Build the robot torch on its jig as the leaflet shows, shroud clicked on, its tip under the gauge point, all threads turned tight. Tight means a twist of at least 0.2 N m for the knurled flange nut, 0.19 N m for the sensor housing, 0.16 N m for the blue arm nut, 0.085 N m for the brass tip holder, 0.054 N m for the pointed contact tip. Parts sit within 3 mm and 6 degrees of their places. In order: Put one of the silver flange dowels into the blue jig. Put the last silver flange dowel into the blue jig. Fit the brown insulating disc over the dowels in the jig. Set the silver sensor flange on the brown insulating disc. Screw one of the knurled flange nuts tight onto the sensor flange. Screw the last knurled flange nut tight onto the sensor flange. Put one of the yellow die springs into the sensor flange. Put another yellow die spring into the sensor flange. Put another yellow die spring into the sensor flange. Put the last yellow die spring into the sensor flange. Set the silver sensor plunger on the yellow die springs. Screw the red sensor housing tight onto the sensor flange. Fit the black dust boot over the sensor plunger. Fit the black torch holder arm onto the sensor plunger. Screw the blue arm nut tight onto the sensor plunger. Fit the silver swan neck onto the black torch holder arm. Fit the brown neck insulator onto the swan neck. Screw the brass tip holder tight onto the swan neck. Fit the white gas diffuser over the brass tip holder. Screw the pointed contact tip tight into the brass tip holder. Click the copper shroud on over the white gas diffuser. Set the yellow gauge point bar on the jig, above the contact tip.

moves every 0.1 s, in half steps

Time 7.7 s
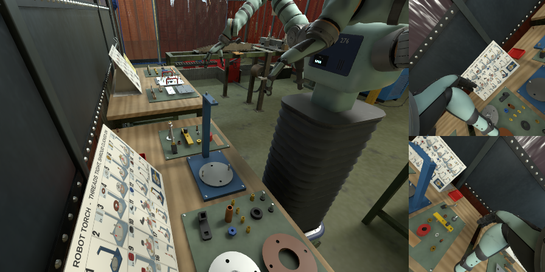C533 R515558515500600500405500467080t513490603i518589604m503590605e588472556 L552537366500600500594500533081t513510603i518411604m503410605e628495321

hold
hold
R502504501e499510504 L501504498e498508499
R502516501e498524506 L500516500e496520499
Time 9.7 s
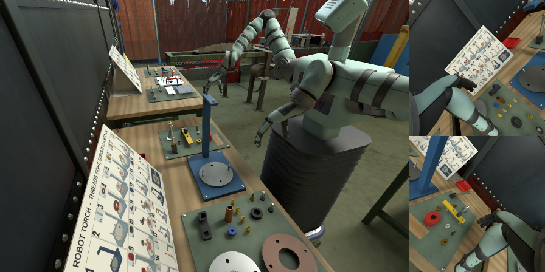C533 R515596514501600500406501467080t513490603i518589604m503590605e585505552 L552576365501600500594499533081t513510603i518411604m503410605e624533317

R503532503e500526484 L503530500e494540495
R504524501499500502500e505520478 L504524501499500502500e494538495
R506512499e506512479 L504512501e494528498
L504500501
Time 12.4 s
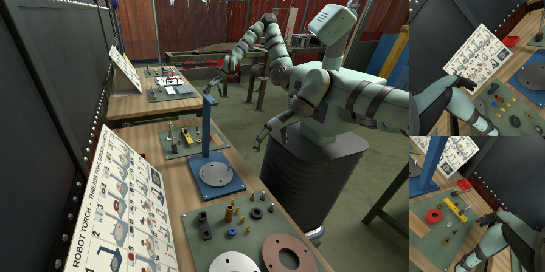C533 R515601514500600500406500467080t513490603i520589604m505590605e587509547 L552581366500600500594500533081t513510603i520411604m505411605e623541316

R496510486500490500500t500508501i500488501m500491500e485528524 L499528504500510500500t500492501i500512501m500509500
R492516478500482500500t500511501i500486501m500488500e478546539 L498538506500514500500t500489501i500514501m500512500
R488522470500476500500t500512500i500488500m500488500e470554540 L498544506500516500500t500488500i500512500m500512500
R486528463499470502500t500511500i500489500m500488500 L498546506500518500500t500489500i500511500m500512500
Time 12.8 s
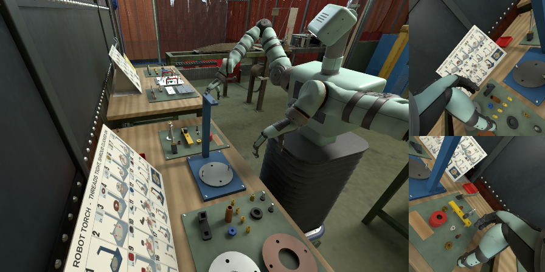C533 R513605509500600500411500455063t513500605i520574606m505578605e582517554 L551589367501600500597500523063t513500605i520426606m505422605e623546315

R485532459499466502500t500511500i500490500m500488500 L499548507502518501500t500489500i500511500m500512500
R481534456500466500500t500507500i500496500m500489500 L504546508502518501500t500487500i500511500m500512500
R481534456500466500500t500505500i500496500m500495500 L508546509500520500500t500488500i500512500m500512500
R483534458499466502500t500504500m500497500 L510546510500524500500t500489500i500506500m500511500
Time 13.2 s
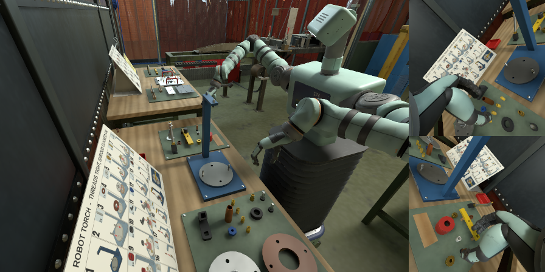C533 R508613500501600500425501434043t513510605i520566606m505565605e572539564 L551600368500600500600500509035t513486605i520439606m505436605e624552314

R484534456499466502500t500504500 L513546513500526500500t500492500i500505500m500505500
R483534455499466502500t500502500i500498500m500498500 L517544514502526501500t500497500m500504500
R484534453500464500500t500509499i500495499m500494499 L518542512502526501500m500501500
R484532453502464501500t500502500i500499500m500499500 L520542511500526500500t500495499i500503499m500504499
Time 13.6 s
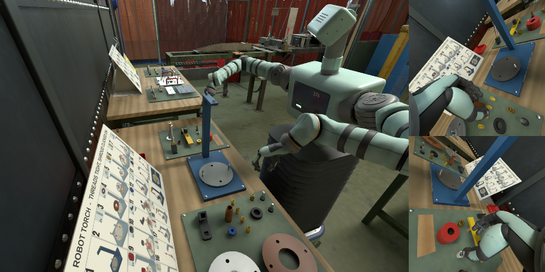C533 R504621490501600500446500416036t513514604i520563605m505563605e563567564 L554611371500600500599500489023t513479605i520444606m505443605e626558313

R483532455500466503500i500501500m500501500 L521542512500524500500t500498500i500500499m500501500
R483534455499466502500t500497500 L520544511502524501500i500499500
R483534455500466500500i500502500 L519544508500524500500
R483532455500466500500 L518544507500522500500
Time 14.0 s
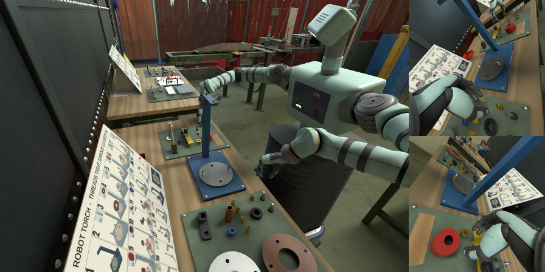C533 R500630480501600500471500404036t513515604i520563605m505564605e554582555 L558621374500600500595500470021t513477605i520444605m505444605e629563312

R484532456499466502500 L515546507500522500500
R486530460499470502500 L515546507500520500500
R487524466502476501500 L515544504500518500500
R492516475502482501500 L513538503500516500500
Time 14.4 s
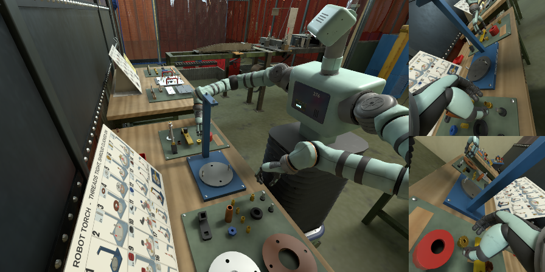C533 R496637471501600500494500400037t513514604i520564605m505564605e547590545 L561632375500600500590500456021t513477605i520443605m505444605e630568312

R496510483499486502500 L510530503502514501500
R499504492 L506516502
L504504501500502500500
hold
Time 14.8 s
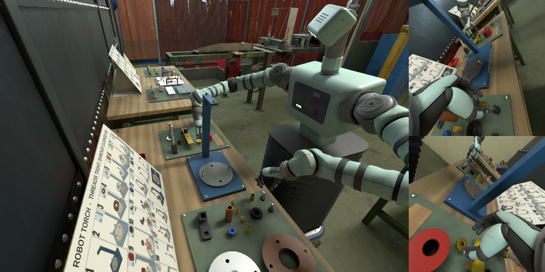C533 R495639468500600500500500400037t513514604i520564605m505564605e546592541 L562636375500600500587501450021t513477605i520443605m505444605e631570312

L502496501
hold
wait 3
R503496503
R502494504
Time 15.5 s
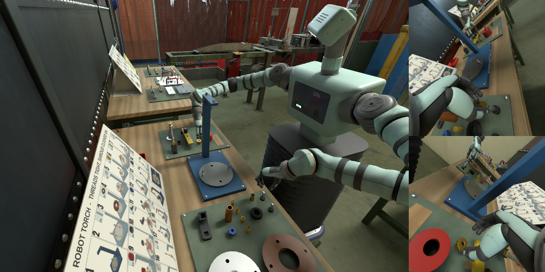C533 R495638469500600500500500400037t513514604i520564605m505564605e546592542 L562636375500600500586500450021t513477605i520443605m505444605e631570312

hold
hold
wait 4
L500508500
L498520499
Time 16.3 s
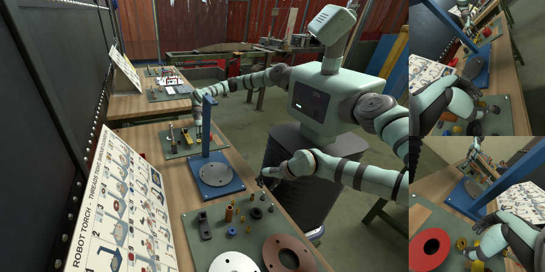C533 R495638469500600500500500400037t513514604i520564605m505564605e546592542 L562637375500600500586500450021t513477605i520443605m505444605e630571312

L498530499
L500534500500500500500
L501530498
L502522501
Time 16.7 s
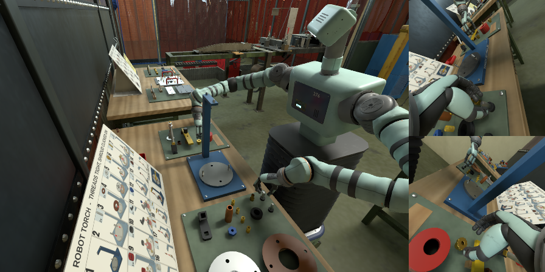C533 R495638469500600500500500400037t513514604i520564605m505564605e546592542 L561644375500600500587500450021t513477605i520443605m505444605e630576313

L502512501
hold
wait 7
Lt500495500i500505500m500505500
hold
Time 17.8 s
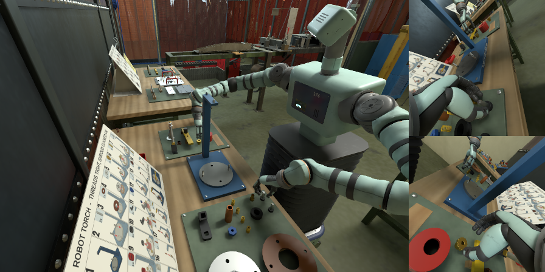C533 R495638469500600500500500400037t513514604i520564605m505564605e546592542 L561646375500600500587500450021t513477605i520444605m505444605e630577313

Lt500495500i500506500m500505500
Lt500495500i500506500m500505500
Lt500495500i500506500m500505500
Lt500495500i500506500m500506500
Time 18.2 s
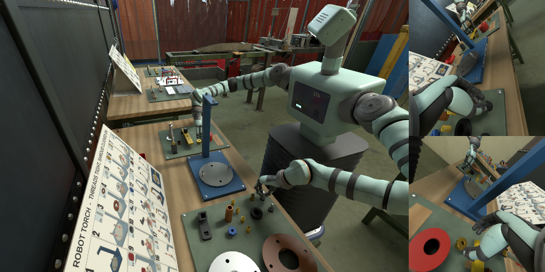C533 R495638469500600500500500400037t513514604i520564605m505564605e546592542 L561646375500600500587500450008t513471605i520451606m505451606e630577313

Lt500495500i500506500m500506500
Lt500496499i500502499m500502499
Lt501490496i499503498m499503497
L502498501t501485494i498505497m499505496
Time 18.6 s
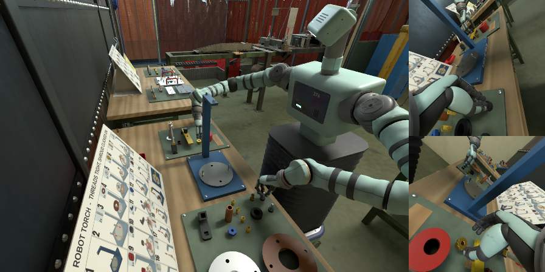C533 R495638469500600500500500400037t513514604i520564605m505564605e546592542 L561646375500600500587500450003t513470605i520456606m505453606e630577313

L502496501i499504497m499506496
L500490500t501491497i500501498m500505498
L500484500
L502478501i499503498
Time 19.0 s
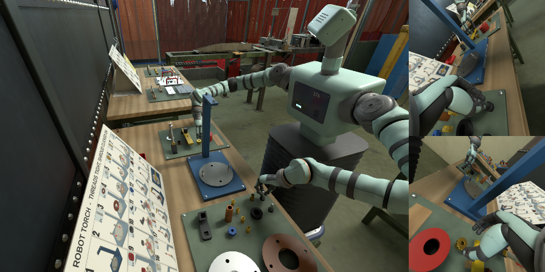C533 R495638469500600500500500400037t513514604i520564605m505564605e546592542 L561645375500600500587500450001t513467604i520455605m505453605e630576313

L498470506500498500500e490480500
L490460512500494500500
L474458525500486500500
R503498500 L452464543500478500500t500492497m500506497
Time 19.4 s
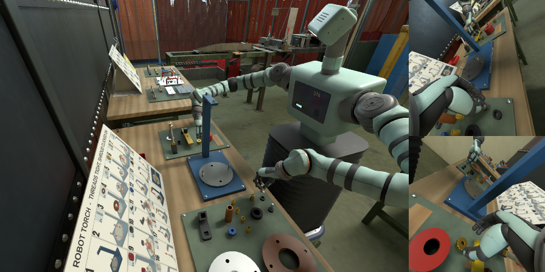C533 R495638469500600500500500400037t513514604i520564605m505564605e546592542 L559638377500600500588500453001t514467604i520455605m505453606e625574313

L436470556500470500500
L431478562500466500500t500490496i499505498
L428484565499466502500t500489496i498506498m499507497
L428492565499466502500m499507496
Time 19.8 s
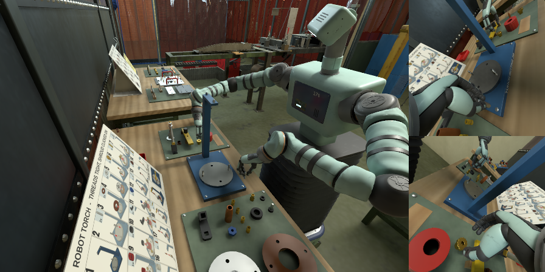C533 R495638469500600500500500400037t513514604i520564605m505564605e546592542 L543633391501600500597499478000t514467604i520455605m505453605e605582323

L428496565499466502500
L428498565499466502500
L430500564499466502500e419512586
L430506564500468503500e429510589
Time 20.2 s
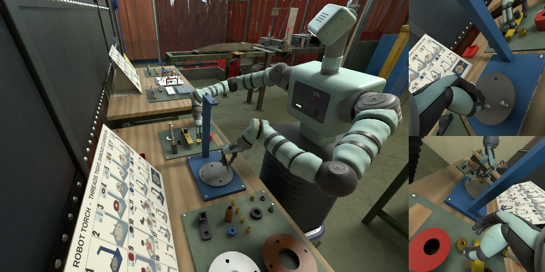C533 R495638469500600500500500400037t513514604i520564605m505564605e546592542 L526633405501600500600499504000t514467604i520455605m504454605e585586340

L436512559500470503500
L445514551500472503500
L460516537500480503500
L478522521500488503500t499490496
